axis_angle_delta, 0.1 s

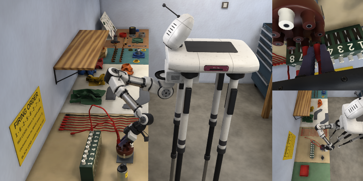R 495 361 136, 64 1 -77, -1 100 1, 12. Base. Camera 344 1630 1202, 4 -87 -49, -100 -5 0

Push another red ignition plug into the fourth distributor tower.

position: 0.1 0.0 -1.6; rotation: -0.05 1.00 0.00 2.1; gripper: 0.0
